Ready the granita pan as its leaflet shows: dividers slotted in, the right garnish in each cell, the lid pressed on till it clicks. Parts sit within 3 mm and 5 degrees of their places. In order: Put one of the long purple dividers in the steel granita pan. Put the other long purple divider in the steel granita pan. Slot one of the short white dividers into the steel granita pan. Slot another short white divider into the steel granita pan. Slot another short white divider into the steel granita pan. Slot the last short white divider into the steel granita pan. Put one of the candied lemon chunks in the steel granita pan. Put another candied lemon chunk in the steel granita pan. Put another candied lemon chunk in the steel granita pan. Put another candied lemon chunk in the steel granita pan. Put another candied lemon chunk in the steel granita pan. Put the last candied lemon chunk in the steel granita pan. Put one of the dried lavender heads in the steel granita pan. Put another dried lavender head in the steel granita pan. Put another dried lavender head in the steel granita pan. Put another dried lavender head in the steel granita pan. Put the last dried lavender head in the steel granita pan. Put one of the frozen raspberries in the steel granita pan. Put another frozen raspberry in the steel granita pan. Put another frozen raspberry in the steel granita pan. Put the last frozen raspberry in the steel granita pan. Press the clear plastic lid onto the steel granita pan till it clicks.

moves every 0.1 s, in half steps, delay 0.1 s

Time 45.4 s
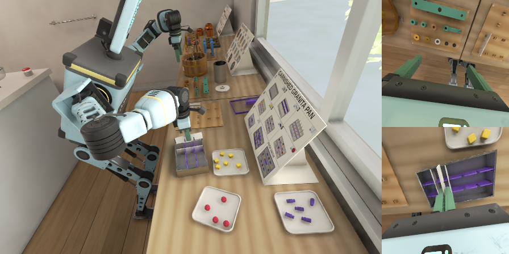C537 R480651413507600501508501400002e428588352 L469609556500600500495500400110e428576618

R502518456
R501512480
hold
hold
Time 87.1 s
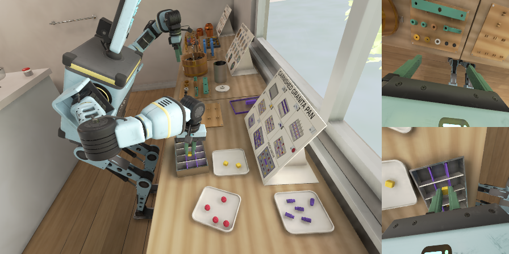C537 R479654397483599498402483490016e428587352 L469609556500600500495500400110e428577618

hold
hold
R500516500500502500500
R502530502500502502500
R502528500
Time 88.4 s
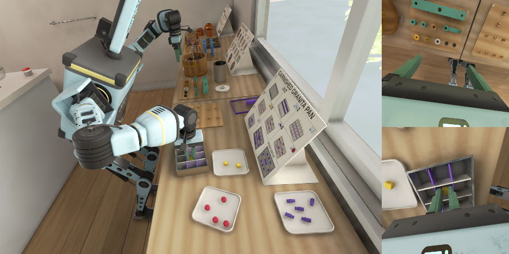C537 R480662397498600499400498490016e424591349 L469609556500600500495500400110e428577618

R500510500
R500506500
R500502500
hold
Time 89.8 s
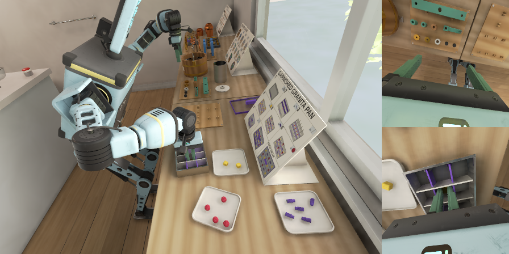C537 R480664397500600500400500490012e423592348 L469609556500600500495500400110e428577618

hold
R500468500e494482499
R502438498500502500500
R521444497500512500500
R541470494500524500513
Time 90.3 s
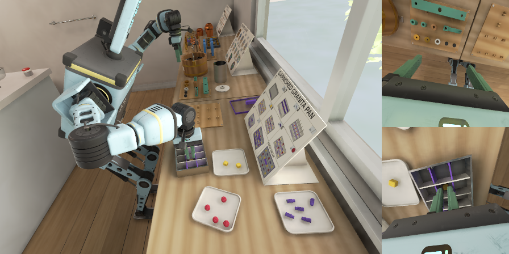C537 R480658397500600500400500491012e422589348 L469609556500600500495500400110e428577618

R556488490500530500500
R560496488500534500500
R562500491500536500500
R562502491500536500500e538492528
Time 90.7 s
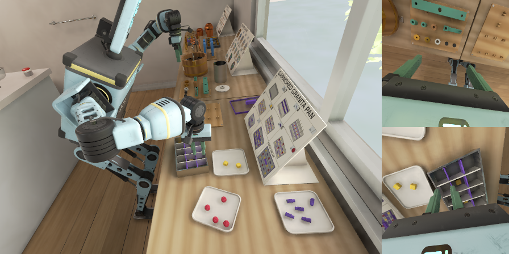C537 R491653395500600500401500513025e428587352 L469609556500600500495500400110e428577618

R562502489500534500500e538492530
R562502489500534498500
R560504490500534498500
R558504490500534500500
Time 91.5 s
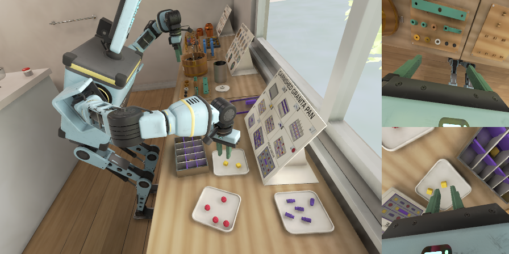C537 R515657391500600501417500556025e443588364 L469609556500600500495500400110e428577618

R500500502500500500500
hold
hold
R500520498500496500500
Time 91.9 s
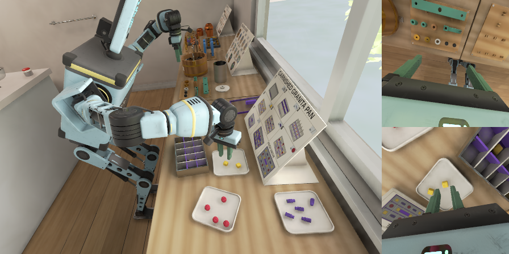C537 R515657391500600500418500557025e444588364 L469609556500600500495500400110e428577618

R500538498500492500500
R500544500500494500500
R500540500
R500524500
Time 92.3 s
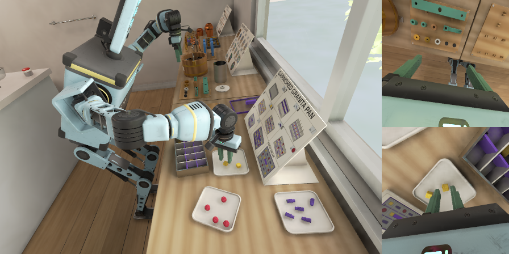C537 R515663390500600500416500554025e444591364 L469609556500600500495500400110e428577618

hold
hold
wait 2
R500500500500498500497
hold
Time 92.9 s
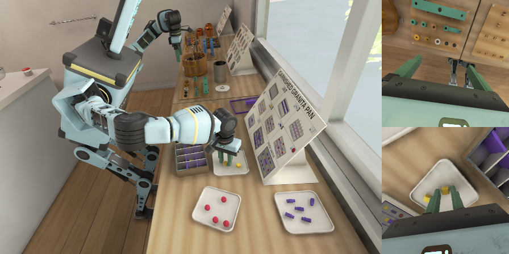C537 R515667390500600500416500554025e445593364 L469609556500600500495500400110e428577618

R500500500500500500497
hold
R500500500500500500497
hold
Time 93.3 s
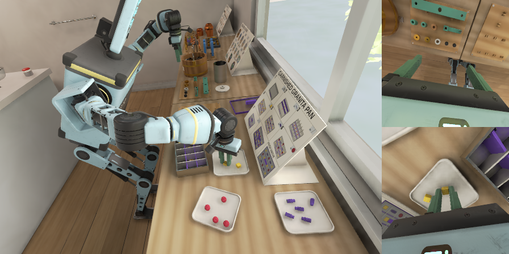C537 R515667390500600500415500553019e445593364 L469609556500600500495500400110e428577618

R500500500500500500497
hold
R500484500
R500452500500500500497e496474497
R488434498500496502500e485466492
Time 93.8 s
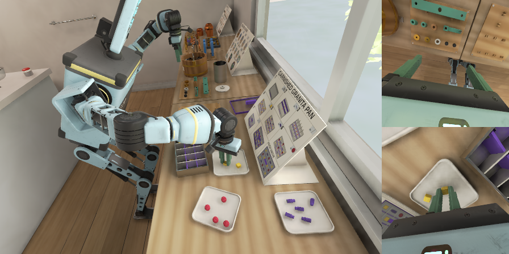C537 R515664390500600500415500553016e444590364 L469609556500600500495500400110e428577618

R470436496499488504500e476470482
R449458493499478506500e464480471
R431476490501470508500e457490464
R421492491501466510500e451496461
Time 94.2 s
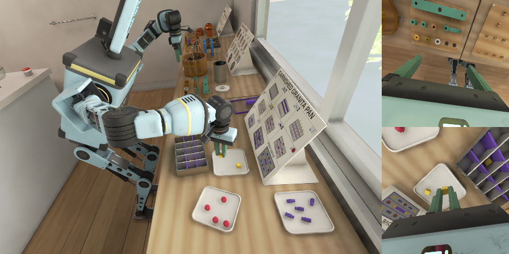C537 R509653390498600500411498545016e439586360 L469609556500600500495500400110e428577618

R417498490501464510500e451500463
R419498490501464510500
R419502490502466512500
R419500490503466510500
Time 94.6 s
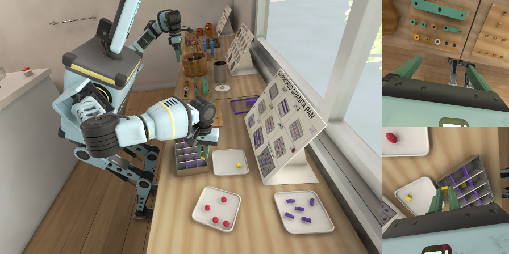C537 R491651388491600499402491520016e429586352 L469609556500600500495500400110e428577618

R419502490505464511500
R430508492505470511500
R452516493503480507500
R472518496501488504500
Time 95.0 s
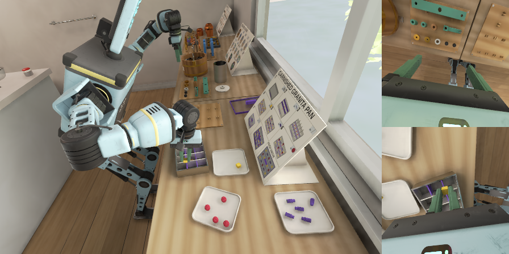C537 R474652386484599498401484495016e418589346 L469609556500600500495500400110e428577618

hold
hold
hold
R500516502e506498503
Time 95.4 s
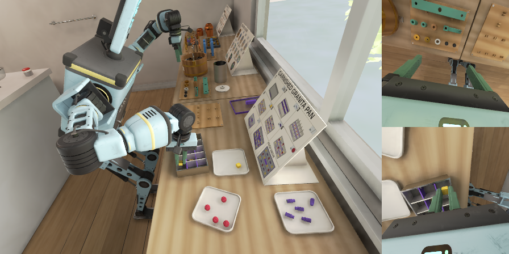C537 R470654386482598498402482490016e416591345 L469609556500600500495500400110e428577618

R500530502498502500500e508502503
R502528502e508502503
R502516502
R504506501500500498500
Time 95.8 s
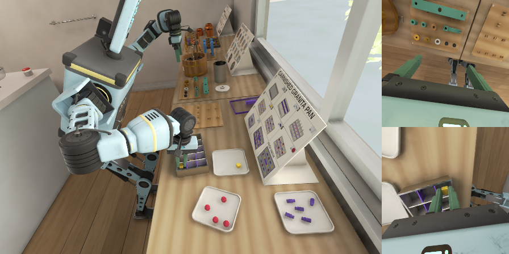C537 R470659386482598497402482491016e417591345 L469609556500600500495500400110e428577618

R506504499501500494500
R504506501502500484500
R500510500504500474500
R498516500503500478500
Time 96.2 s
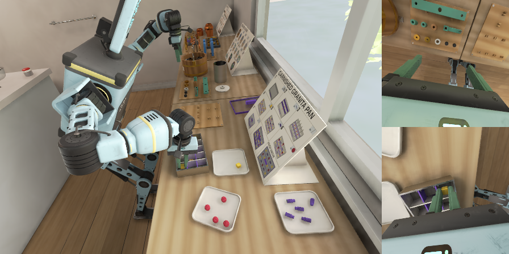C537 R471660386488599498401488490016e415592344 L469609556500600500495500400110e428577618

R498518500502500486500
R500514502
R500510500
hold
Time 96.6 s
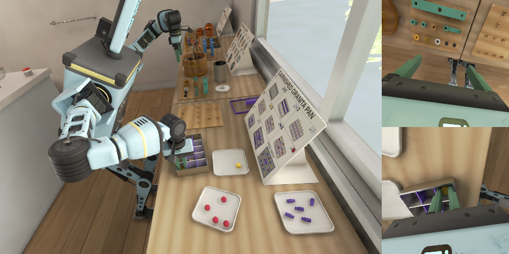C537 R471664386500600499400500490016e409594342 L469609556500600500495500400110e428577618

hold
hold
R500500500500500500503
hold
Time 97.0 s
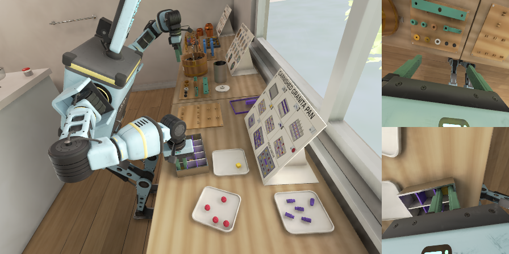C537 R471664386499600499400499490017e409594342 L469609556500600500495500400110e428577618

hold
hold
R500500500500500500497
hold
R500500500500500500497
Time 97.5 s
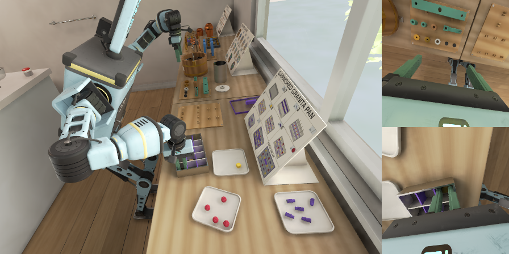C537 R471664386499600499400499490015e409594342 L469609556500600500495500400110e428577618

hold
hold
hold
R500468500
R506440501
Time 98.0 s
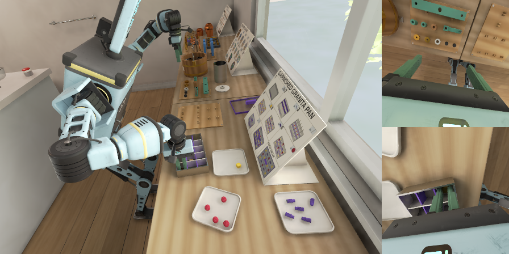C537 R471664386499600499400499490013e409594342 L469609556500600500495500400110e428577618

R532446501500496500500
R563468501500490500513e550474521
R587488502500486500500e570474532
R599498502500486500500e577478539
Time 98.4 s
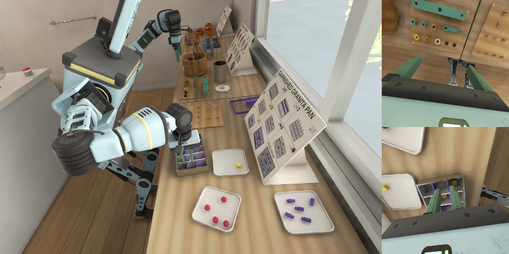C537 R480654386500600500401500485026e414590344 L469609556500600500495500400110e428577618

R601502502500486500500
R601502502500484500500
R603504501500484500500
R603504501500484498500
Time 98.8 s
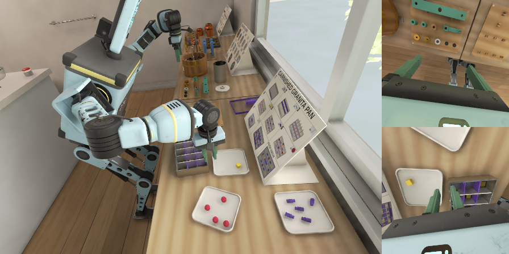C537 R503654386499600500403499474026e431587354 L469609556500600500495500400110e428577618

R601504502500484498500
R595506501500486498500
R573516500500490498500
R542522500498494498500
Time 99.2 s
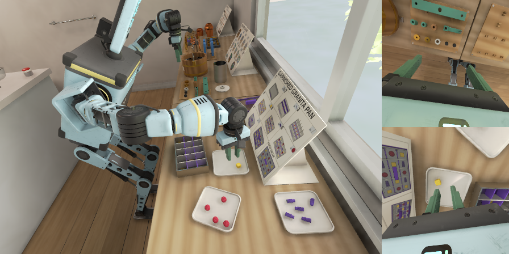C537 R524655386499600501407499464026e448590368 L469609556500600500495500400110e428577618

R518516499498496498500
hold
R500502500500500500500
R500500500
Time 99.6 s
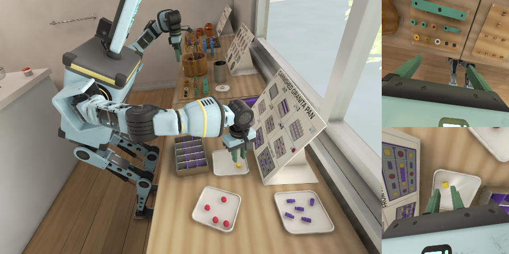C537 R527657386500600500408500461026e452593373 L469609556500600500495500400110e428577618

hold
R500504500
R500520500
R500536500500498500500
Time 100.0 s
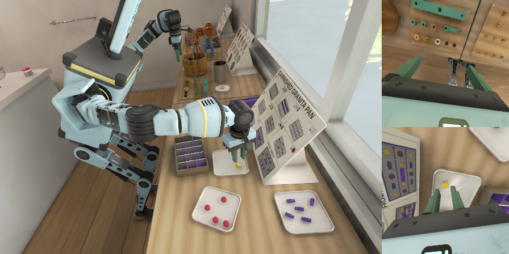C537 R527658386500600500408500461026e452593373 L469609556500600500495500400110e428577618

R500540500e500512502
R500536500e500510502
R500522500
hold
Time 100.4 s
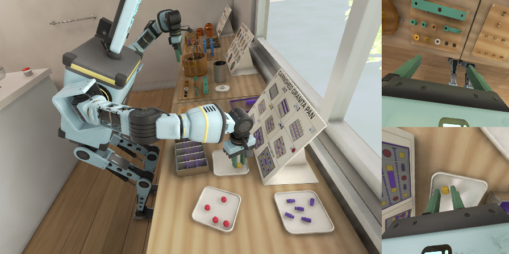C537 R527666386500600500408500461026e453596373 L469609556500600500495500400110e428577618

hold
hold
hold
R500500500500500498497
hold
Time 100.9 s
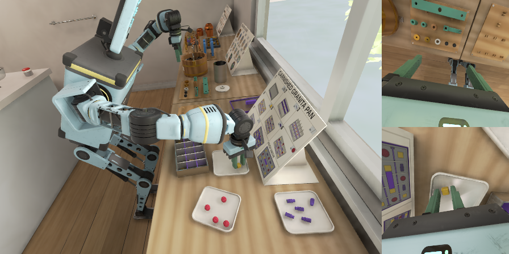C537 R527666386500600500408500461025e453596374 L469609556500600500495500400110e428577618

R500500500500500500497
hold
R500500500500500500497
hold
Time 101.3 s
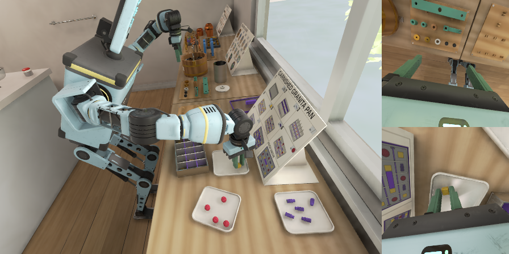C537 R527666386500600500408500461017e453596373 L469609556500600500495500400110e428577618

R500500500500500500497
hold
R500494500500500500497
R500468500
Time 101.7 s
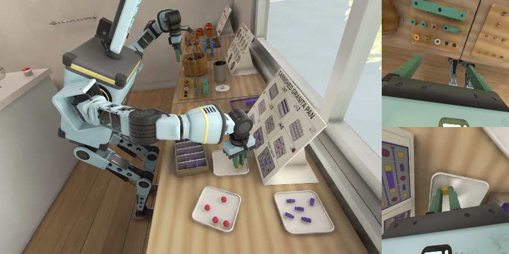C537 R527666386500600500408500461016e453596373 L469609556500600500495500400110e428577618

R496440499
R482434501500504498500
R464446501501508496500
R439468501501514492500
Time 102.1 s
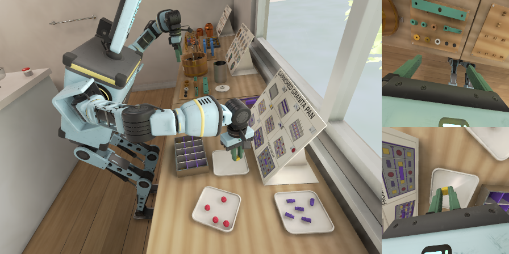C537 R525655387502600500407502462016e450591371 L469609556500600500495500400110e428577618

R419486503501520490500
R409496503504522488500e415490427
R409498503504522488500e414496435
R413502504504522488500e421506446
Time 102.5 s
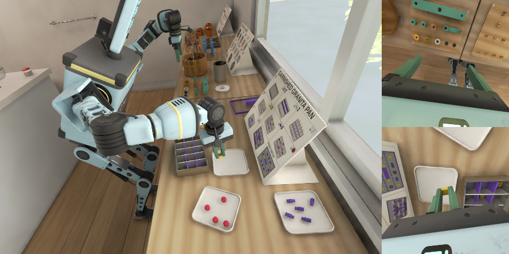C537 R507652387510599500403510476016e435587356 L469609556500600500495500400110e428577618

R421506503506520489500e426512455
R441514502505514493500
R465520501503508496500
R486516502
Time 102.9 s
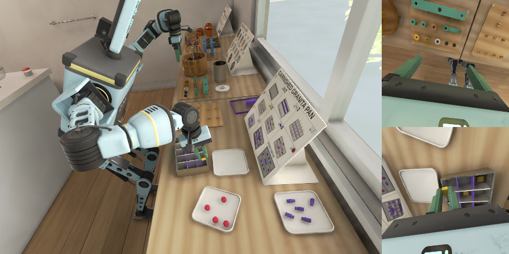C537 R492654388518598501402518489016e419589346 L469609556500600500495500400110e428577618

hold
hold
hold
R500514498502500502500
R502526498501500504500
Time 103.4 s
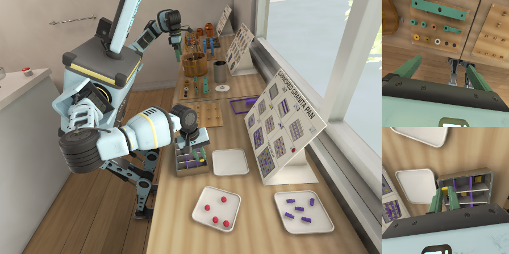C537 R491655388518598501402518490016e417590345 L469609556500600500495500400110e428577618

R502526500
R498518500
R494508499500500502500
R494504499499500506500
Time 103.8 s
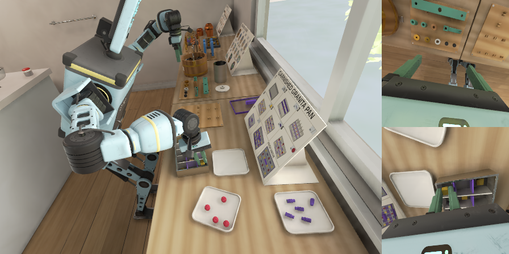C537 R491660388516599502402516490016e418592346 L469609556500600500495500400110e428577618

R498506500498500516500
R500510500497500524500
R502516500497500522500
R502518500498500514500
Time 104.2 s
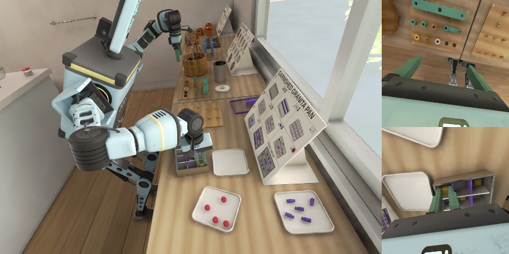C537 R491661388505600501401505490016e423591348 L469609556500600500495500400110e428577618

R500514500
R500510500
hold
R500502500
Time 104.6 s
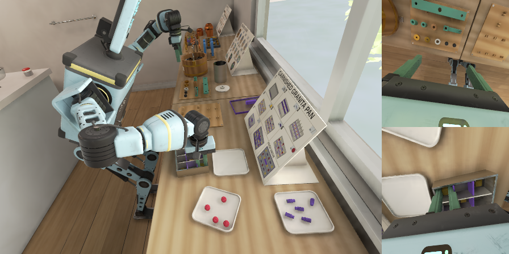C537 R491664388499600500401499490016e427591350 L469609556500600500495500400110e428577618

hold
hold
hold
R500500500500500500503
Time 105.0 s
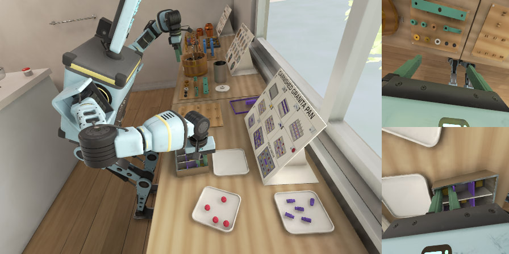C537 R491665388499600500401499490016e427592350 L469609556500600500495500400110e428577618

hold
hold
R500500500
R500500500500500500497
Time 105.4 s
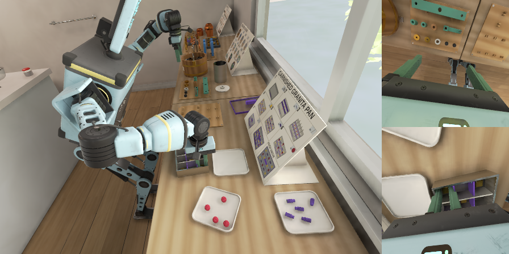C537 R491665388499600500401499490018e427592350 L469609556500600500495500400110e428577618

hold
hold
R500500500500500500497
hold
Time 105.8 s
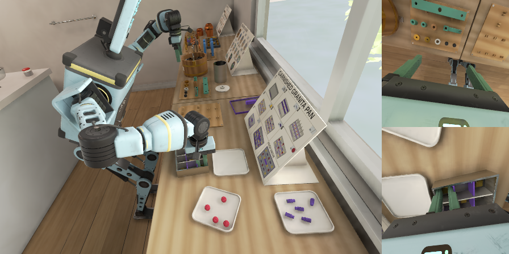C537 R491665388499600500401499490012e426592350 L469609556500600500495500400110e428577618

hold
R500466500e494482499
R500434498
R500424500
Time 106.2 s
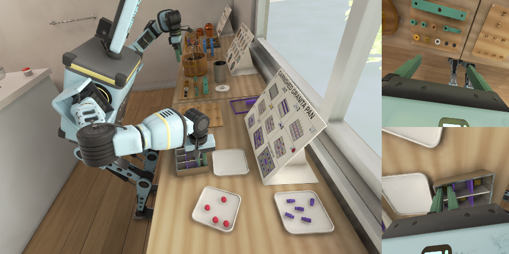C537 R491659388500600500401500490012e426590350 L469609556500600500495500400110e428577618

R500430500
R502426498
R503420496
R502416498e501468508
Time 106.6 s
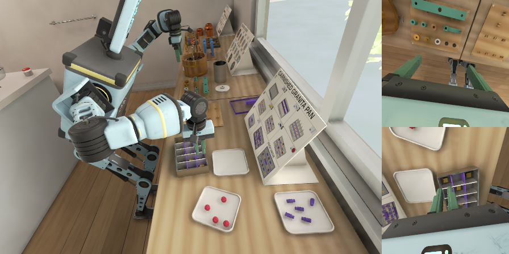C537 R491643388499600500401499490012e424585350 L469609556500600500495500400110e428577618

R505422497e499466508
R511444492
R516470490
R509490493
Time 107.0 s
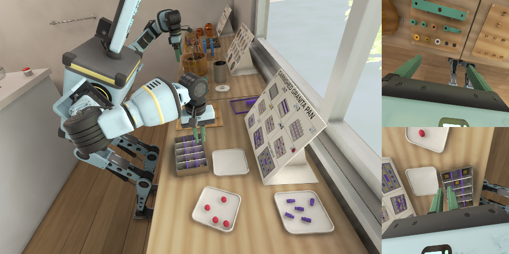C537 R493628386499600500401499490012e424579351 L469609556500600500495500400110e428577618

R503496496
R500500498
hold
hold
hold
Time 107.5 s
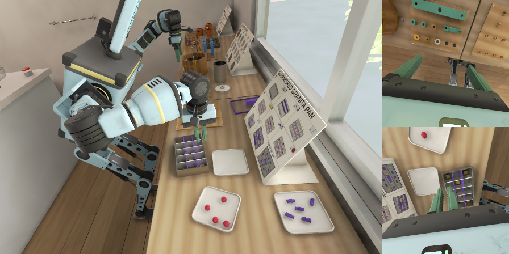C537 R494628386499600500401499490012e425579352 L469609556500600500495500400110e428577618

hold
B500497501
B501494502
B502491503
B502488504
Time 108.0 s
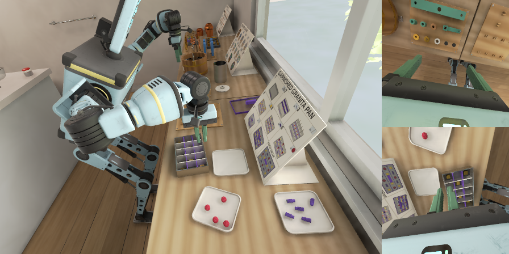C537 R494628385499600500401499490012e425579351 L469609555500600500496500400110e428577617

B503485506
B503482507
B504480508
B505478508
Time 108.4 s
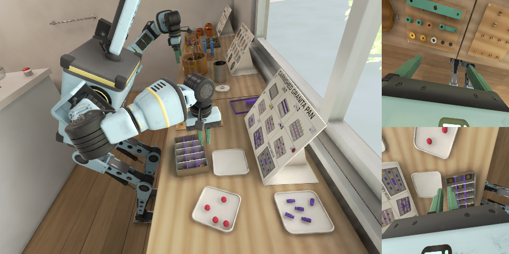C537 R497628380499600500401499488012e429579345 L469609550500600500498500400110e427577612

B505475509
B505473510
B506470512
B507468512
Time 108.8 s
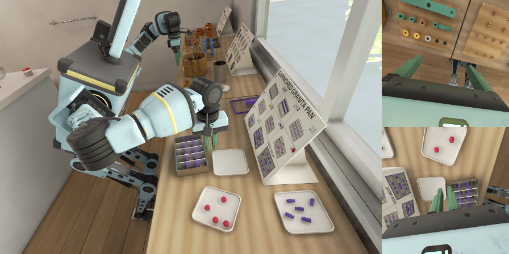C537 R502628372499600500401499485012e434579336 L469609541500600500501500400110e425577603

B507467513
B507466513
B507465513
B507463514
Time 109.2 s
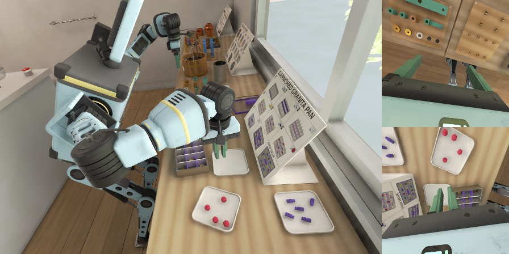C537 R509628363499600500402499481012e443579324 L469609530500600500505500400110e423577590

B508462515
B508462515
B508461514
B508461514
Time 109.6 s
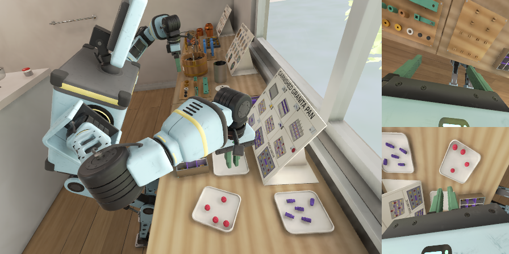C537 R517628352499600500403499476012e452579311 L470609518500600500509500400110e421577576

B508461515
B508462515
B508462514
B507463514
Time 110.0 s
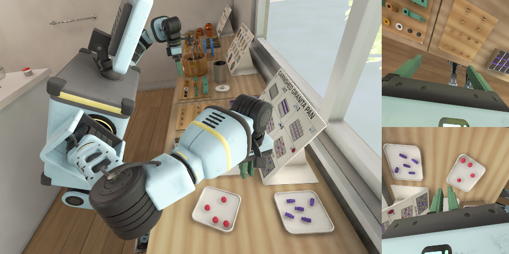C537 R526628342499600500404499472012e463579298 L471609505500600500514500401110e420577561

R500500500 B507464514
B507465513
B507467512
B507468512
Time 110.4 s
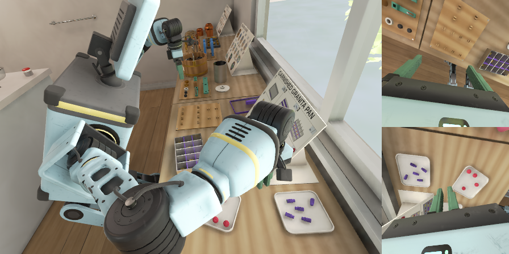C537 R534628333499600500405499468012e474579286 L473609493500600500518500402110e419577547

B506470512
B505472511
B505474510
B505476509
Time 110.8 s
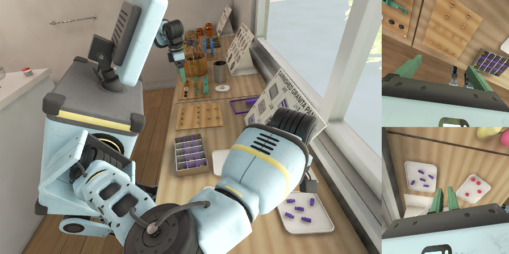C537 R542628325499600500406499465012e483579276 L475609484500600500521500402110e419577535

B504479508
B504482507
B503485506
B502487505
